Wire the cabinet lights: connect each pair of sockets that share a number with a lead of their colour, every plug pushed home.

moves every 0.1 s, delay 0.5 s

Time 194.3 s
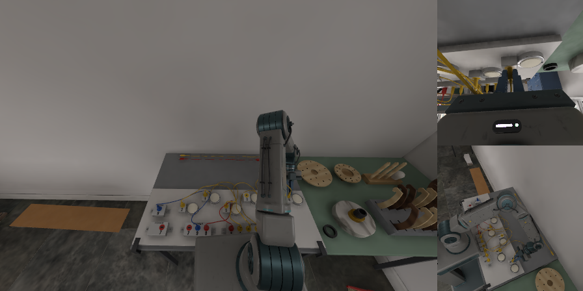C544 R594684346499573432600500499010e547575352

hold
R500497501500500500510
hold
hold
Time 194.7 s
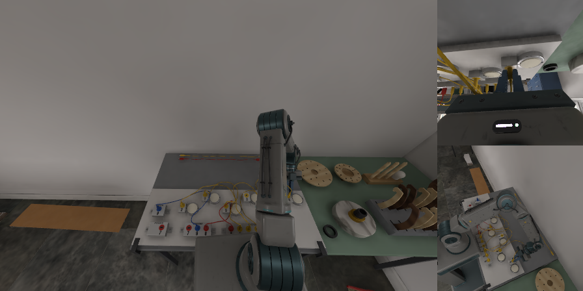C544 R594683345499574433600500499010e547573351

R500500501
R500498503
R500494507
R500487511500501500500
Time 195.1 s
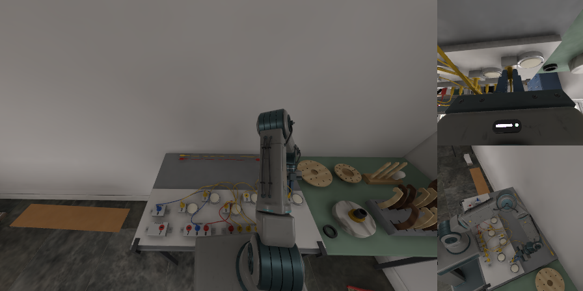C544 R594683345499574433600500499020e547573350

R500480515501502499500
R500474516504504496504
R499472515506506493500
R497472513508508491500
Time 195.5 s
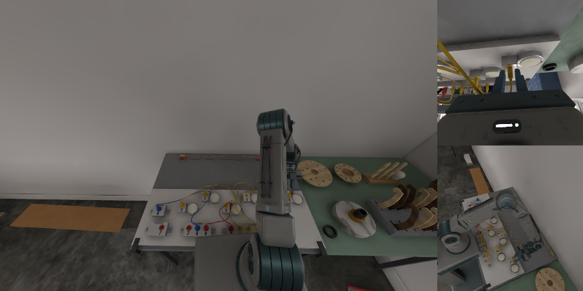C544 R594682346499574433600500499020e547572350

R495475513510510490500
R494480515511511489500
R494487518511512489500
R493491520511512489500e482491494
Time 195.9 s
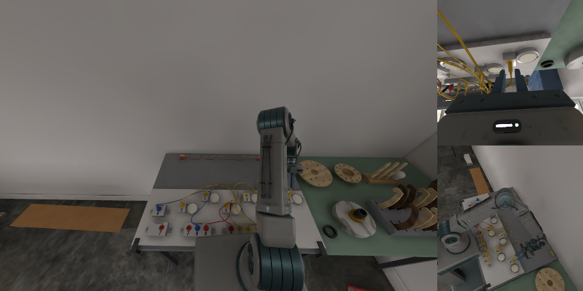C544 R594673352499577436600496494020e545567347

R493493521511511489500
R492494522511511488500
R492495522511511488500
R492496522511511489500
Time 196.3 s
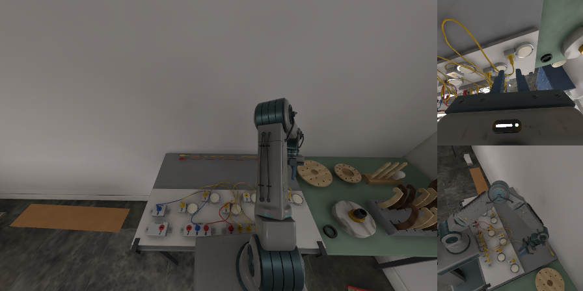C544 R592664359503585448596483479024e539558342

R491497522511511489500
R491497522511511489500
R491498522511511489500
R491499522511512489500
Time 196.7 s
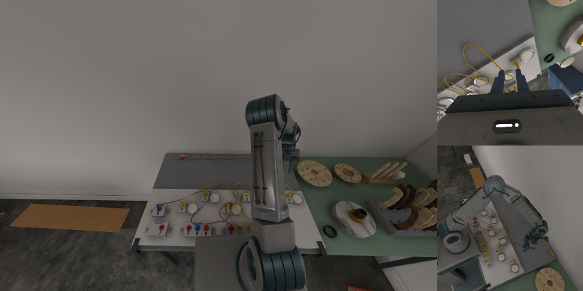C544 R589661368510591461587473460024e531555340

R492499523511512488500
R491500523511511488500
R491500522511511489500
R491501522511511489500
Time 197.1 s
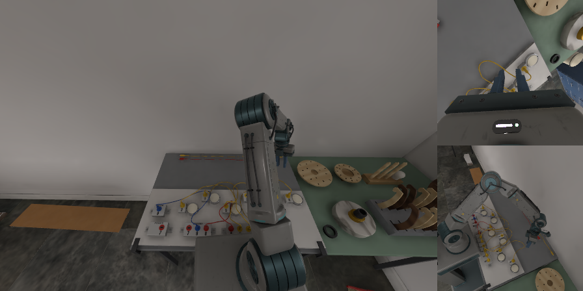C544 R585659377520594473575468442024e522555338

R491502522511511488500
R490503522511511488500
R491504522511511488500e469527505
R492506522511511489500e470531506
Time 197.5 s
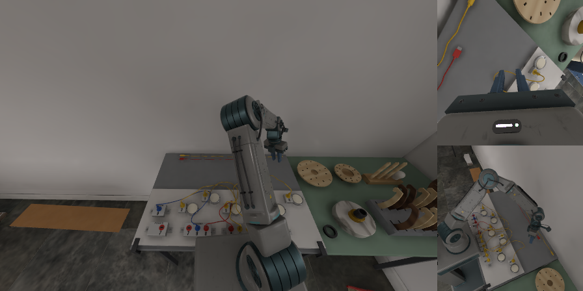C544 R582659387533593484558467425024e512559339

R491510523511511489500
R491514522511511488500
R491517522511511488500
R491520521511511489500
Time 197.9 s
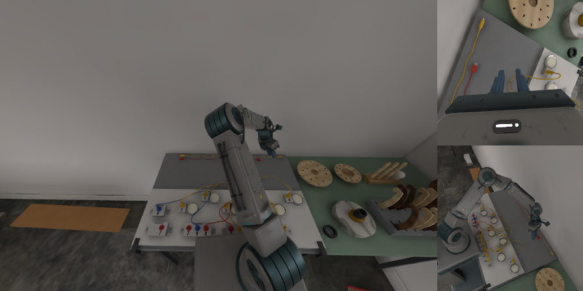C544 R578660396546588493539472412024e500567340

R491523520510511490500
R493526518509510490500
R494529515508508491500
R495527511506506493500
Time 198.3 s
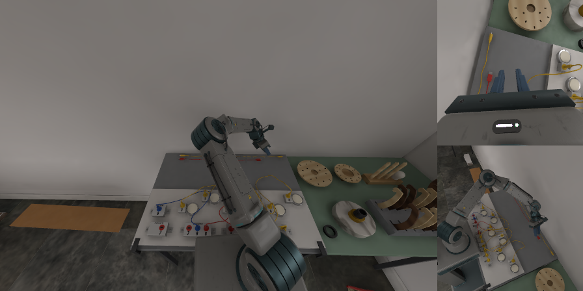C544 R574664405559580498521482404024e489584343

R496520507504504496500
R498512504503502498500
R500505502
hold
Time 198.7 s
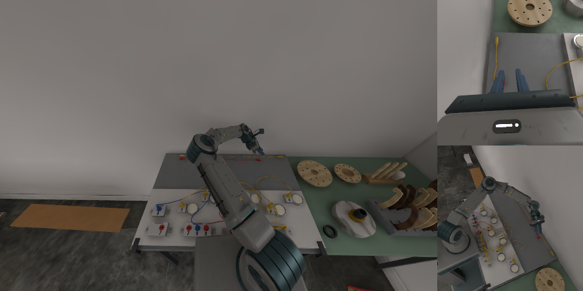C544 R570674413570571499504494400024e484604346

R500500500500500500500
hold
R500502500
R501506501
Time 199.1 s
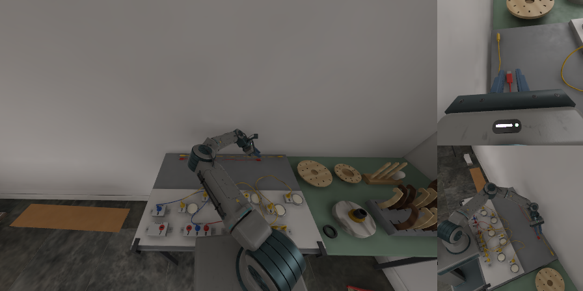C544 R569682416574567499499500400024e483612346

R501512501500499500500
R501518502
R501520502500499500500
R502519501500499500500
R501516500
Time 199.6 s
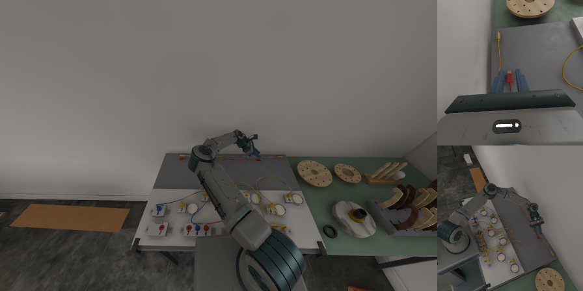C544 R569683416574567499499500400024e483612346

R500512501
R500508501
R501505500
R500503500
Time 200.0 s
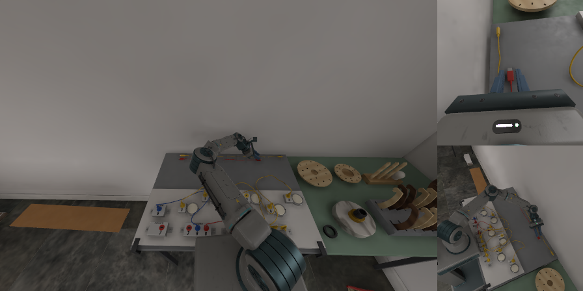C544 R569690417574567500500500400024e485617347

hold
hold
R500501500500500500476
hold
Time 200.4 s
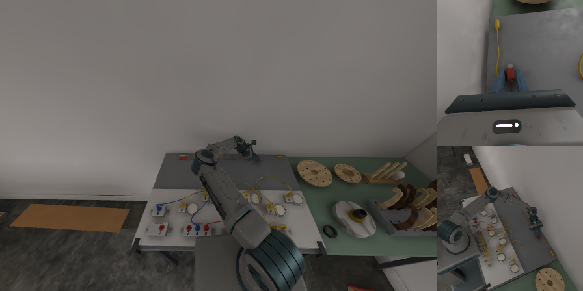C544 R569695417574567500500500400024e485620347

hold
hold
hold
hold
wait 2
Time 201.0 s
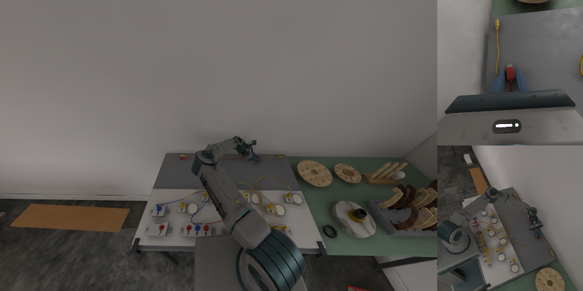C544 R569695417575567500500500400024e485620348

R500499500
R500494500
R498484499499499501500
R495474497498498503500
R490467493496495505500
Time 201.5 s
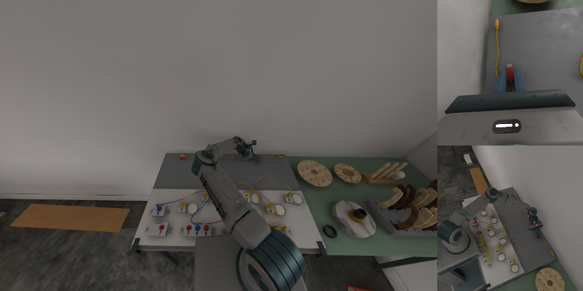C544 R569695417574567500500500400016e485620348

R485462488493493507500
R478461484490491509500e492449486
R474463481489490511500e494447483
R469467478489489511500
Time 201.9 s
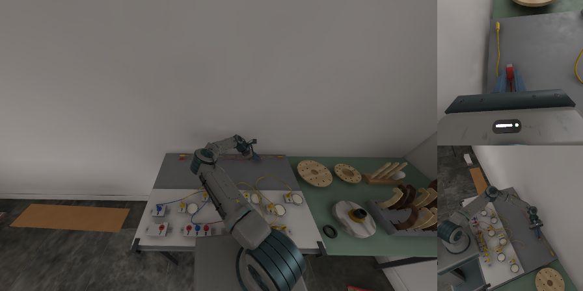C544 R568689417573568501502499400016e484614347

R465472474489489511500
R461478471488489511500
R459481470488489511500
R458483469489490511500
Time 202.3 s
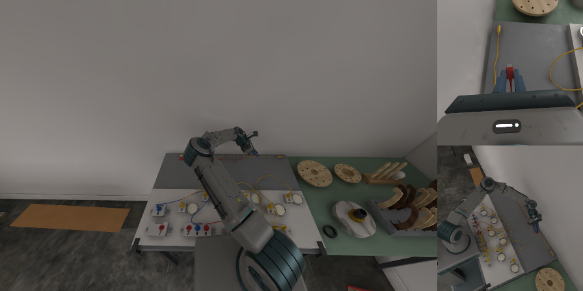C544 R560673411564577500515488402016e481593341

R457485468489490511500
R456489467489490512500
R456493467489489511500
R455496467489489511500e500479478
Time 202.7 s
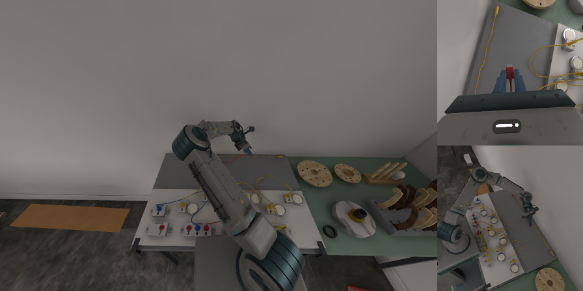C544 R544663399551586497534476409016e479574331

R454498467488489511500
R454500466488490511500
R455500466489490511500
R455501466490490511500
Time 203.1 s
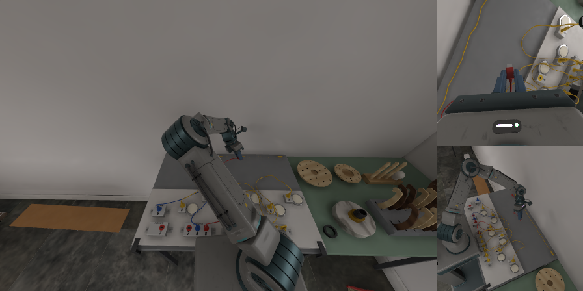C544 R526658385538592490551470420016e479560319

R454501467489490511500
R455502467489489511500
R455502467489489511500e499495490
R454502466489490511500e497498491
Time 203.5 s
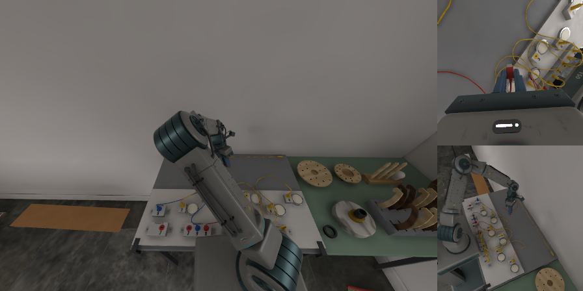C544 R507658371526594479568467434016e480553311

R454503466489490511500
R455504467489490511500
R456506467490490511500
R456508467490490511500
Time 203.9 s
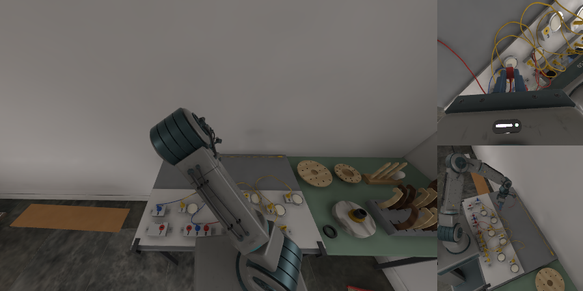C544 R488659357515594468582470451016e481549306

R456510467490490510500
R457511469490490510500
R458512470490491510500e486514502
R462513471491492510500e485516503
